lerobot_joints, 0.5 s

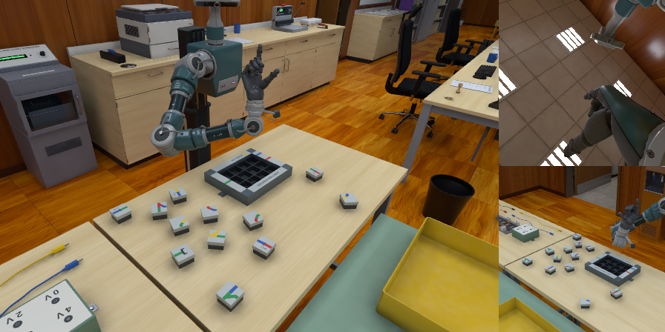R joints 31 50 -32 111 46 73 -51, 458 -197 1270, 47 -2 88, -83 34 45, 72, tips 15 -12 123, 15 106 124, 6 44 74, -10 40 67, -21 39 59. Torso joints 661. Base. Camera 1041 -1070 1515, -50 69 -53, 79 61 4
{"j1.pos": 30.8, "j2.pos": 49.6, "j3.pos": -31.8, "j4.pos": 110.9, "j5.pos": 45.7, "j6.pos": 72.7, "j7.pos": -51.2, "grip.pos": 75, "thumb_x.pos": 15.1, "thumb_y.pos": -12.3, "thumb_z.pos": 123.0, "index_x.pos": 15.3, "index_y.pos": 105.6, "index_z.pos": 123.7, "middle_x.pos": 6.0, "middle_y.pos": 43.7, "middle_z.pos": 74.3, "ring_x.pos": -10.0, "ring_y.pos": 40.0, "ring_z.pos": 66.5, "little_x.pos": -21.1, "little_y.pos": 39.3, "little_z.pos": 59.5, "t1.pos": 661.5, "forward.pos": 0.0, "left.pos": 0.0, "turn_left.pos": 0.0}

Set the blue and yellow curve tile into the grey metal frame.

{"j1.pos": 48.5, "j2.pos": 40.3, "j3.pos": -41.9, "j4.pos": 92.1, "j5.pos": 54.1, "j6.pos": 34.4, "j7.pos": -50.7, "grip.pos": 75, "thumb_x.pos": 14.9, "thumb_y.pos": -12.0, "thumb_z.pos": 123.1, "index_x.pos": 15.4, "index_y.pos": 105.7, "index_z.pos": 124.1, "middle_x.pos": 5.9, "middle_y.pos": 43.4, "middle_z.pos": 74.7, "ring_x.pos": -10.1, "ring_y.pos": 40.2, "ring_z.pos": 66.5, "little_x.pos": -21.4, "little_y.pos": 39.0, "little_z.pos": 60.1, "t1.pos": 660.3, "forward.pos": 0.0, "left.pos": 0.0, "turn_left.pos": 0.0}
